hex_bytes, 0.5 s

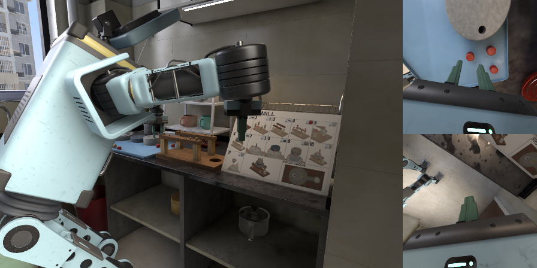R 133 162 773, 1 100 0, 99 -1 12, 0. L -255 286 1394, 0 100 -1, 91 1 41, 35. Base. Camera 363, 0 19 98, 100 -1 0

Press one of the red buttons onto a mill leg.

800800800800800800FFB81A7F685F7F77F9806AE8800800800
